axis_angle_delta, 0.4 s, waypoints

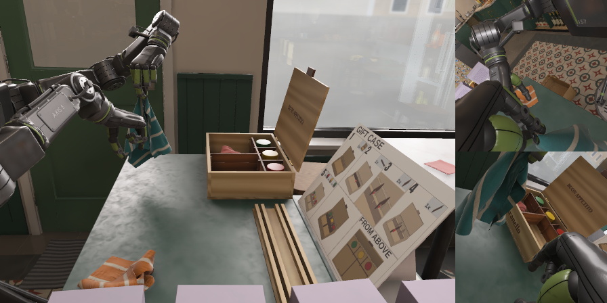R 444 -3 1005, 11 14 -98, 71 68 18, 24, tips 15 20 124, 15 74 125, 6 43 74, -10 40 66, -21 39 59. L 453 156 1115, -4 -8 -100, 41 91 -9, 0, tips 11 -43 124, 24 -46 124, 6 -53 126, -10 -43 56, -22 -42 51. Base. Camera 614 -832 1347, 9 92 -38, 100 -8 4

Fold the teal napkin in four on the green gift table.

right position: 0.6 1.1 -1.2; rotation: 0.68 0.44 -0.59 10.5; gripper: 2.4; thumb: 0.0 0.0 0.0; index: 0.0 0.0 0.0; middle: 0.0 0.0 0.0; ring: 0.0 0.0 0.0; little: 0.0 -0.1 0.0
left position: 0.0 0.0 0.0; thumb: 0.8 -3.0 -1.4; index: -0.5 1.1 -0.5; middle: -0.1 1.7 -1.0; ring: 0.0 0.0 0.0; little: 0.0 0.0 0.0
base: 0.0 0.0 0.0
